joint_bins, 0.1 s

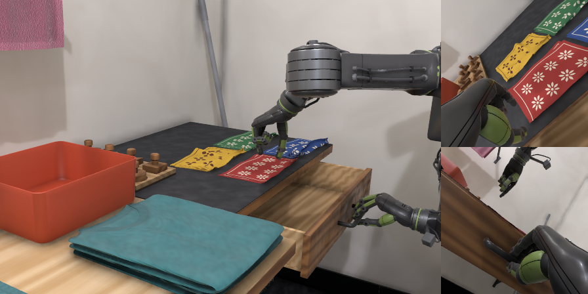R joints 7 9 -100 87 -85 -96 102, 254 52 671, 82 2 -58, 57 4 82, 3, tips 16 39 124, 20 56 126, 4 57 126, -13 59 121, -28 53 109. L joints 93 53 -105 121 -131 64 -105, 475 178 850, 0 0 -100, -99 10 0, 26, tips 15 -19 125, 15 -75 126, 7 -44 75, -10 -40 66, -21 -39 60. Torso joints 343. Base. Camera -82 1258 1201, 53 -80 -27, -83 -56 2

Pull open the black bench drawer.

127 128 128 129 128 127 127 0 128 128 128 128 128 128 128 128 128 128 128 128 128 128 128 128 128 128 128 128 128 128 68 128 128 128 128 128 128 128 128 128 128 128 128 128 128 128 128 128 128 128
